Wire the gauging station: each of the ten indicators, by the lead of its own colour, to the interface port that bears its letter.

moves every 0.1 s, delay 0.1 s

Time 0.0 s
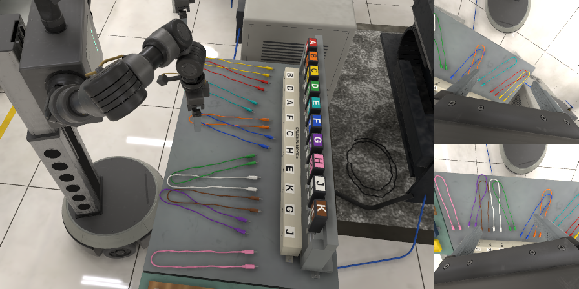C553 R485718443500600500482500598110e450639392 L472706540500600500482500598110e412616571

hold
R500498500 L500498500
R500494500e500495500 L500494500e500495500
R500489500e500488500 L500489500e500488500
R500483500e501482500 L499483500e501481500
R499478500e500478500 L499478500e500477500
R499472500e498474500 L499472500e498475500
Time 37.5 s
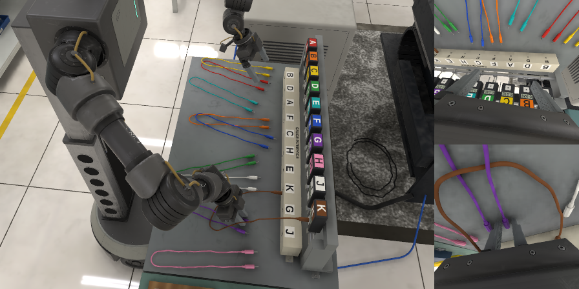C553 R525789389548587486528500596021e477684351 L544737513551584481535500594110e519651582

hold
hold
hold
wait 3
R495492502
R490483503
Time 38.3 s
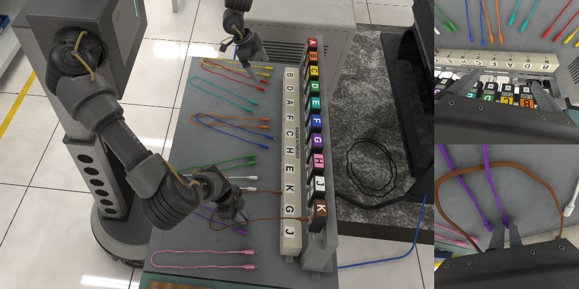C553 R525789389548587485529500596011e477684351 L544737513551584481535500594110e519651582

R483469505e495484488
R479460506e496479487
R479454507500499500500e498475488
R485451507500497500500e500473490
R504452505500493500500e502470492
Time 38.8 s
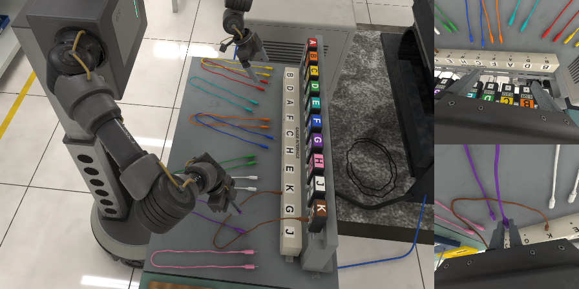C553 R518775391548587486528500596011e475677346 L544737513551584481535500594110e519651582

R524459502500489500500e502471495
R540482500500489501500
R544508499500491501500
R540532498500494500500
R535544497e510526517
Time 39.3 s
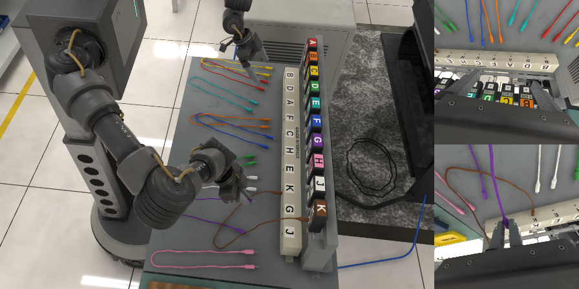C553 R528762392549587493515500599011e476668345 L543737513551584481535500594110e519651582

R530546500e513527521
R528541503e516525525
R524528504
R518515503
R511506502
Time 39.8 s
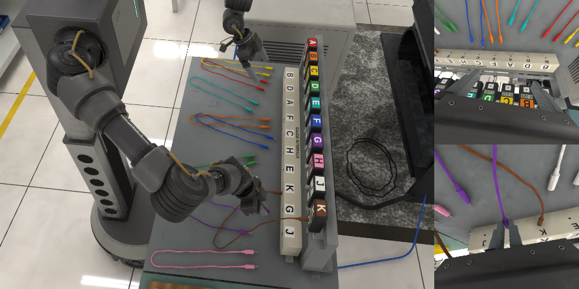C553 R543780392549587494512500599011e482679354 L544737513551584481535500594110e519651582

R506503501
hold
hold
hold
R506500499
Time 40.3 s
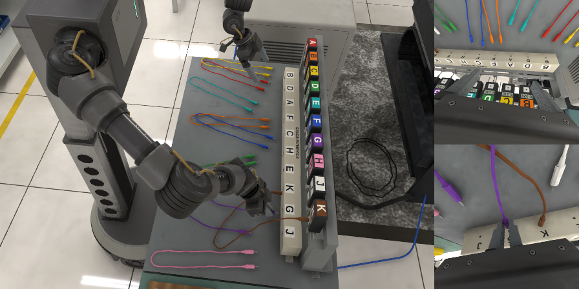C553 R547782393550587494512500599011e484680356 L544737513551584481535500594110e519651582

R511500498499501500500
R516499498
R517499498
R517498498
R518498498
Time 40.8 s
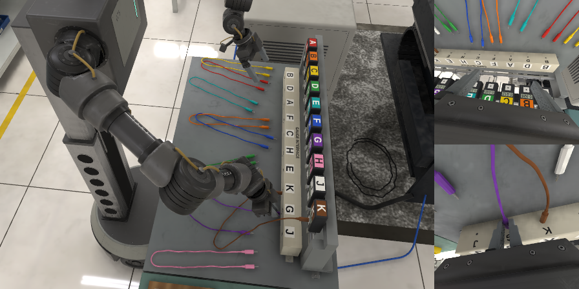C553 R551782392549587493512501599011e486681359 L543737513551584481535500594110e519651582

R517498498
hold
hold
R506498499e500497498
R501498500500501497511e498497496
R500498500e496499495
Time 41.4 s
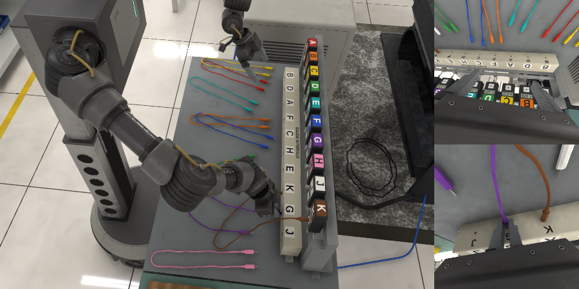C553 R553782392547588493512501599011e487681360 L543737513551584481535500594110e519651582

Re497500497
R499499500500500498500
hold
R499500500
hold
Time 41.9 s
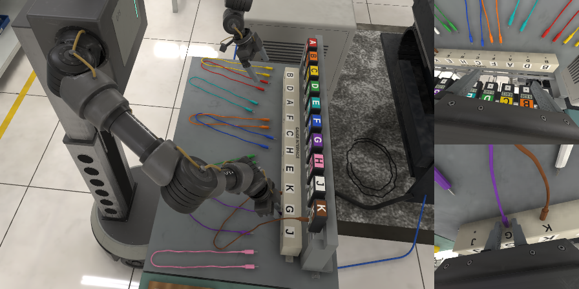C553 R553782392550586493512501599022e486680359 L544737513551584481535500594110e519651583

hold
hold
hold
R495492501
R490483501
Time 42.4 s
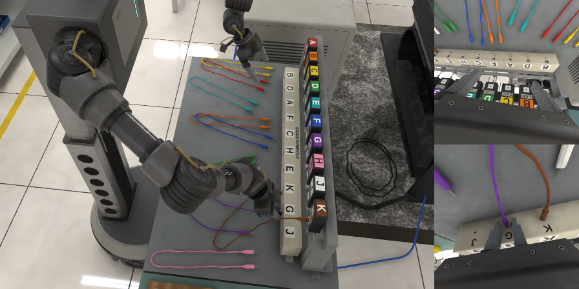C553 R553782392550586493513501599022e486680359 L544737513551584481535500594110e519651582

R484470501e494478483
R478462502
R475455503
R472455503
R468463497
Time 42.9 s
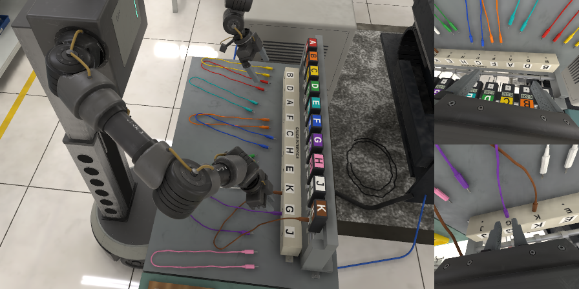C553 R545768393550586493513500599022e483672352 L544737513551584481535500594110e519651582

R462475491e479483477
R458498481e471495476
R459517475500499501500
R460529473
R464528475500499500500
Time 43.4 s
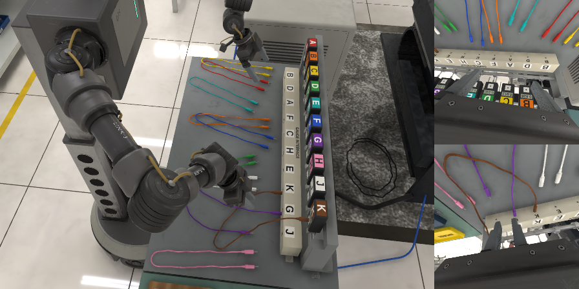C553 R527760387550586493512501599022e471667341 L544737513551584481535500594110e519651582

R472522481
R482514488
R491507494
R496504497
R498502499
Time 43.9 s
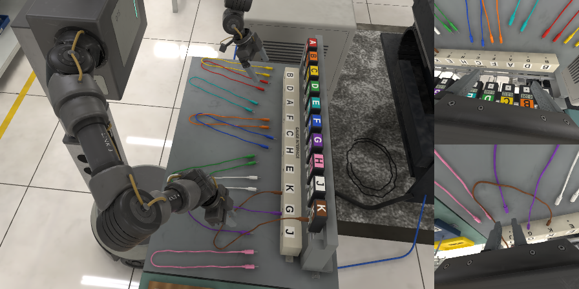C553 R516770379550586494511501599022e458671334 L544737513551584481535500594110e519651582

hold
hold
hold
hold
R504506500
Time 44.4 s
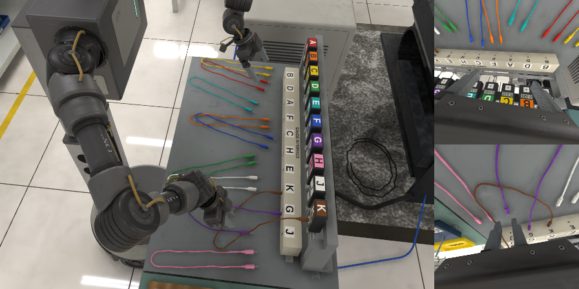C553 R515770379550587494511501599022e458672334 L544737513551584481535500594110e519651582

R508514500
R513525500500499500500e513512510
R517531499e516515513
R518533498
R517530499
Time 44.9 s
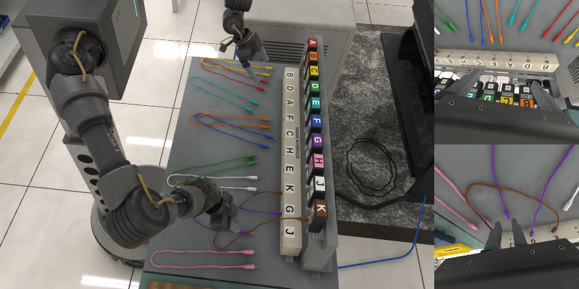C553 R520780378550587494511501599022e462676337 L544737513551584481535500594110e519651582

R513524500
R510517500
R506509499
R502504499
hold
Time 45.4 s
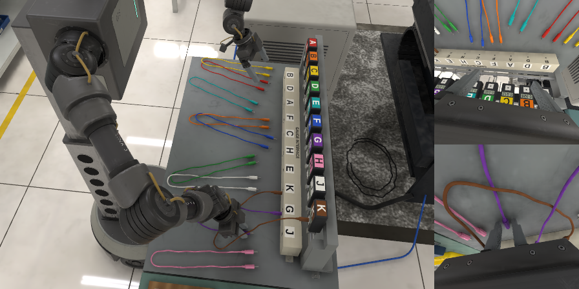C553 R526789378550586494511501599022e466683343 L544737513551584481535500594110e519651582

R499500501500499500478
hold
hold
hold
hold
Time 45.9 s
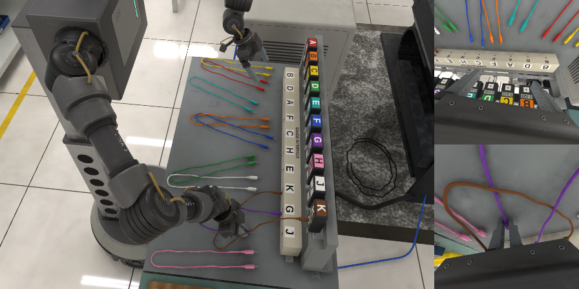C553 R526789378550586495510501600011e466683343 L544737513551584481535500594110e519651582

hold
R496491500
R490482501
R483469501e488480485
R477460503e484475482
R475453505e482472481
R479452511e488474486
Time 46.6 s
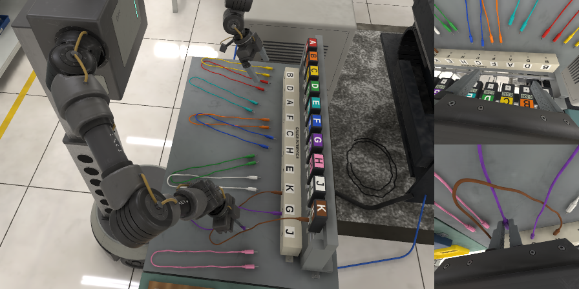C553 R520779379550586495510501600011e462676338 L544737513551584481535500594110e519651582

R495459525500499500500e510481500
R512468539500498500500e534488516
R524476550500497500500e551493530
R529480552e557494540
R530481553500497500500e556491543 L501500501
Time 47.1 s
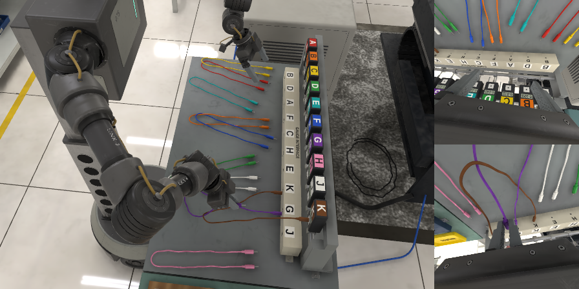C553 R519761391551586496507500600011e469668339 L543737513551584481535500594110e519651582

R529481551500497500500
R529480551500497500500
R529481551499498500500
R530482551499498500500e540488551
R533483547e533488549
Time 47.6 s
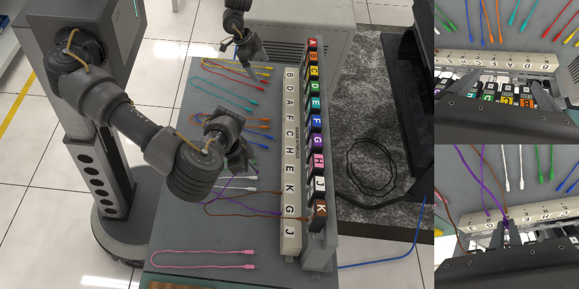C553 R533752416551586498503500600011e493664361 L544737513551584481535500594110e519651582

R541489536500501500500e525489540
R548495522501504500500
R551501507501507500500
R549505499501507500500
R539505495500505500500
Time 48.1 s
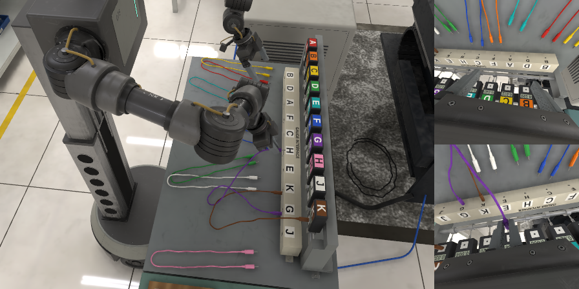C553 R553748431550586496507500600011e504661380 L544737513551584481535500594110e519651582

R527503496
R514500498500501499500
R507500499
hold
R501500499
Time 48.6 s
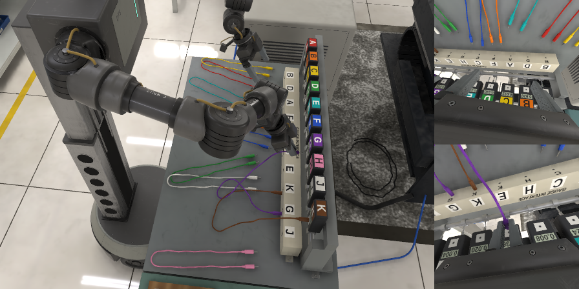C553 R565749430550586494512500599011e505662384 L544737513551584481535500594110e519651582

hold
hold
hold
hold
R501499498500501501500
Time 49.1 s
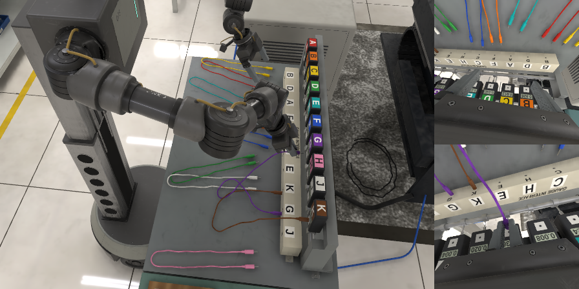C553 R566749430550586494512500599011e505663384 L544737513551584481535500594110e519651583

R504499498
R509499498e502497504
R512499498e503495507
R514499498e503496507
R515498498e502500506
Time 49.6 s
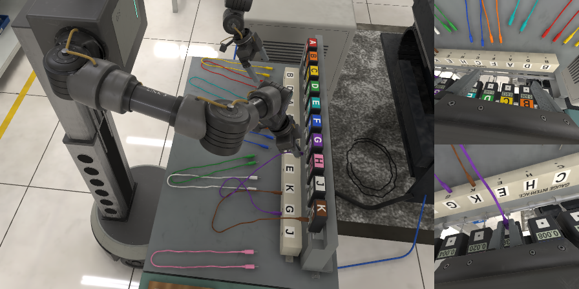C553 R569749429549587494512500599011e506662386 L544737513551584481535500594110e519651583

R516498498e502500506
R517499497e502502507
R517499497
hold
hold
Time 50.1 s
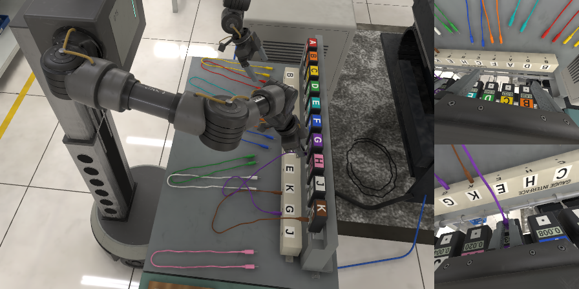C553 R572749429547588494512500599011e507662388 L543737513551584481535500594110e519651582

hold
hold
R506499498
R501499499500501497511
R500499499
R499500500
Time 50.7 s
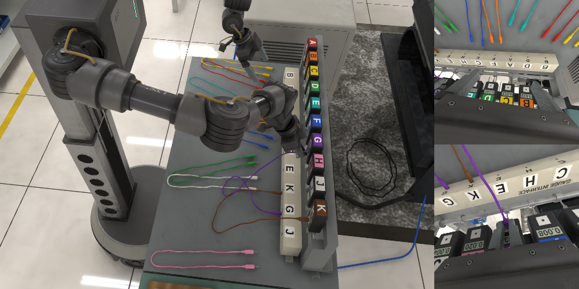C553 R572749429548587494512500599015e507662387 L543737513551584481535500594110e519651583

hold
hold
hold
hold
hold
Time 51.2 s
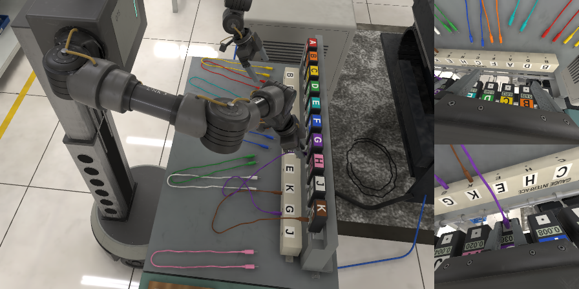C553 R572748429549587494513500599022e507662387 L543737513551584481535500594110e519651583

hold
hold
hold
hold
R499499500
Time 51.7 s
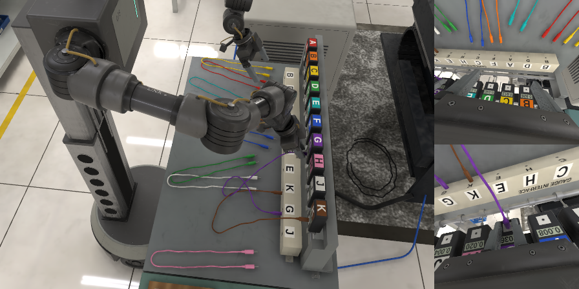C553 R572749429549587494513500599022e506662387 L544737513551584481535500594110e519651583

hold
hold
hold
R494493501
R487487501
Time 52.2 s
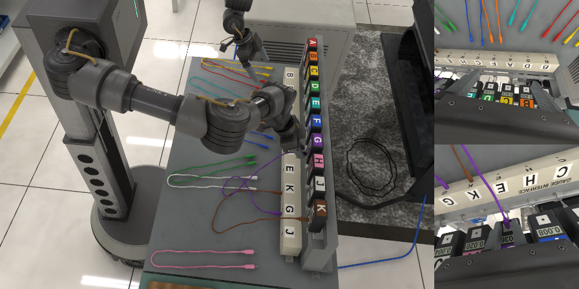C553 R572748429549587494513500599022e506662387 L544737513551584481535500594110e519651583

R473486503
R459492504e496492488
R449502503
R446511499
R448522493499499500500
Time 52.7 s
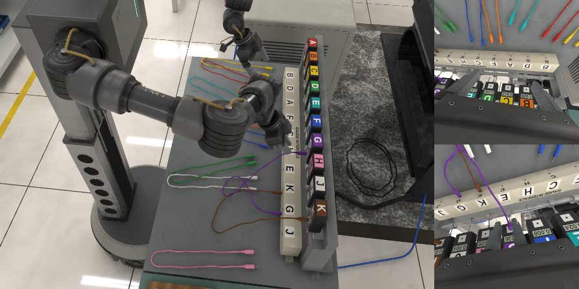C553 R558744430550587494512500599022e505659381 L544737513551584481535500594110e519651583

R452529487e490519484
R455534484500499500500
R456535483500499501500
R458534483500499501500
R462531485500499500500
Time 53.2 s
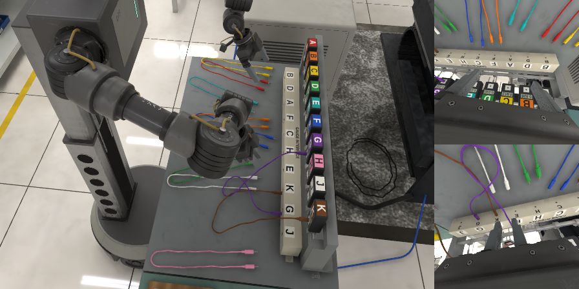C553 R537756425550586494511500599022e499668373 L544737513551584481535500594110e519651583

R471523488
R481515492500499500500
R490508496e490511490
Re491511493
R498502499
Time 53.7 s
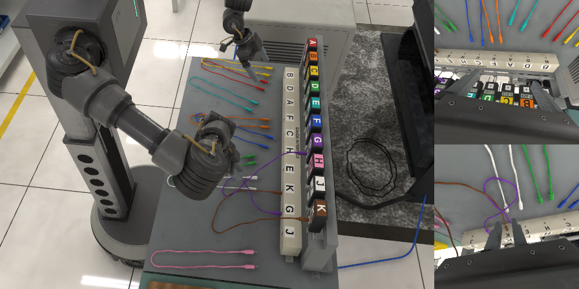C553 R522768419550587495510501600022e492678366 L544737513551584481535500594110e519651583

hold
hold
hold
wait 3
R501500501
hold
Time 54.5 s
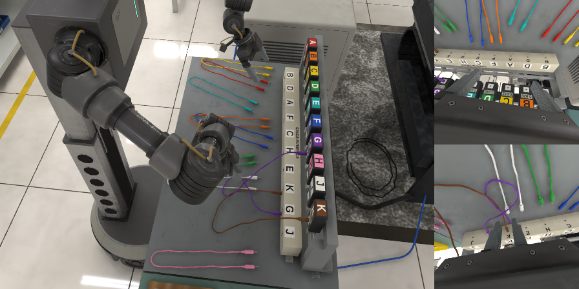C553 R521768419550587495510501600022e491680365 L544737513551584481535500594110e519651583

hold
hold
R495507500500500500497
R490516501
R485529502500501500500
R484536504501501500500
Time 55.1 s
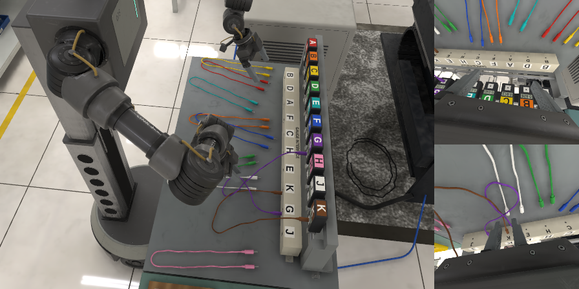C553 R520771419550587495510501600022e490682365 L544737513551584481535500594110e519651583

R492537503501501499500e483528497
R503532500
R514523498
R519514498
R521506499
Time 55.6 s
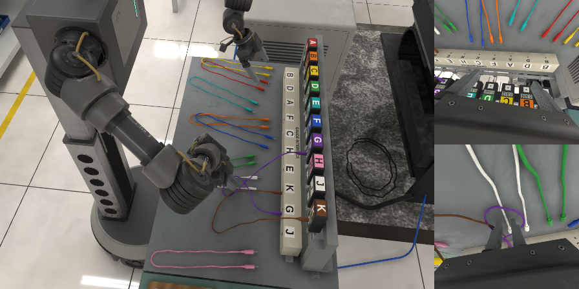C553 R519786420550586494511500599019e485692365 L544737513551584481535500594110e519651583

R522502498
R522500498
R522500498e508494506
R520500498
R517501498
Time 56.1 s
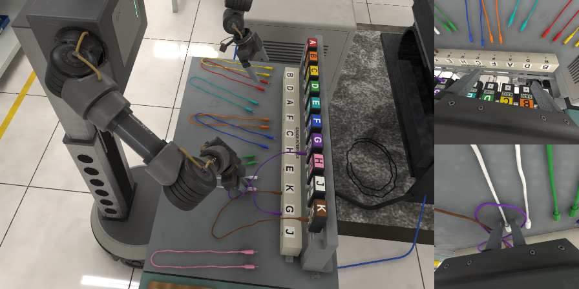C553 R529788419550586495511500599019e487691367 L544737513551584481535500594110e519651583

R509502499
hold
R500500500
R500499499500500500490
R500500500500500500490
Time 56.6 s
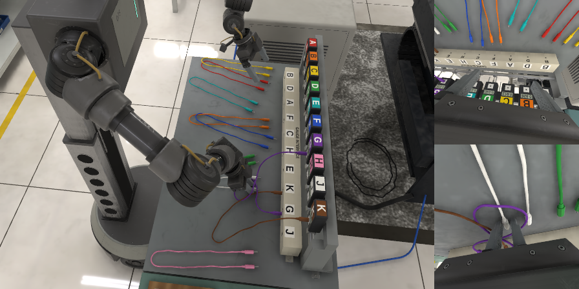C553 R533789419550586495511500599019e488691369 L544737513551584481535500594110e519651583

R500500500500500500490
hold
R500500500500500500494
R500500500500500500494
R500500500500500500495
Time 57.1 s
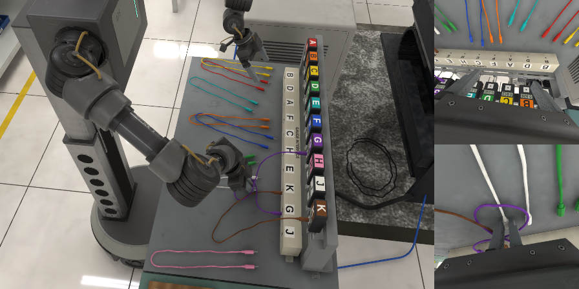C553 R534789419550586495511500599011e488691369 L544737513551584481535500594110e519651583

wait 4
R491499501
R483499502
R474498502
R471497503e494502493
R469490503500499500500e494498491
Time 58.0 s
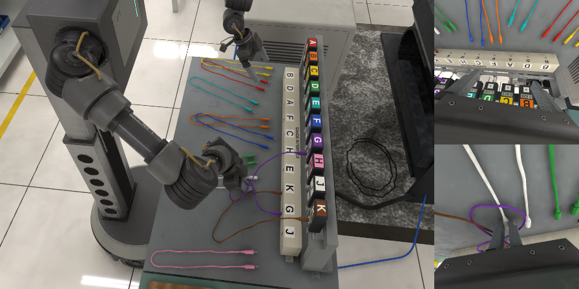C553 R528788419550586495511500599011e486692367 L544737513551584481535500594110e519651583

R470481503500497500500e495494489
R473469502500494500500e496486485
R477460500500492500500
R487457488500494501500
R496459474
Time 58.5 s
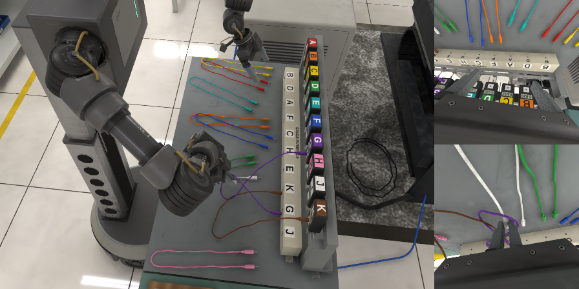C553 R515778420551586498505500600011e484687361 L544737513551584481535500594110e519651583

R507467461500500500500
R514474453500503500500e475469464
R519479448500505500500e473471466
R521480447500505500500e473473470
R522485447500505500500e472479474
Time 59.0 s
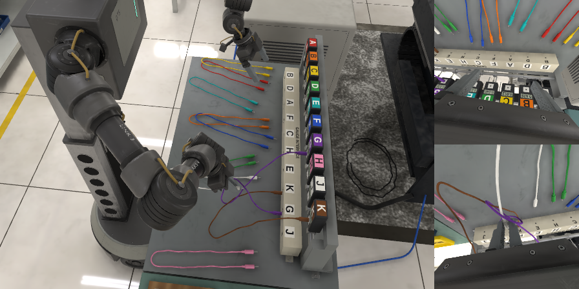C553 R518763402550587498505499600011e475673345 L544737513551584481535500594110e519651583

R525491451500505499500e477485481
R527511465
R529532480
R530546491
R530548493e517527520
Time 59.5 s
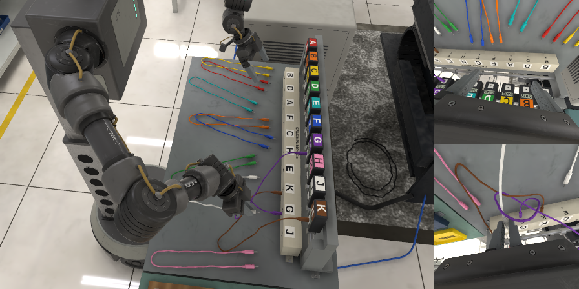C553 R530764383550586495511499599011e467670339 L543737513551584481535500594110e519651583

R526542486e514521517
R520531479
R515518479
R512509486
R509503494
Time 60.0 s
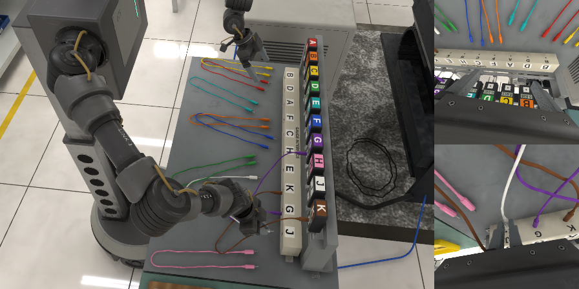C553 R542781375550586495511500599011e472679345 L544737513551584481535500594110e519651583

R506501498
R503501500
hold
hold
hold
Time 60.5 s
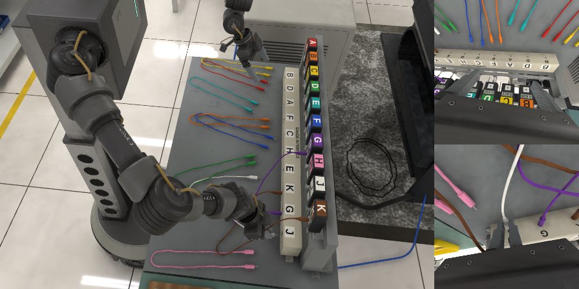C553 R545782373550586495511500599011e473680346 L544737513551584481535500594110e519651583

hold
R505499499499501501500
R511499498
R516498498
R517499498
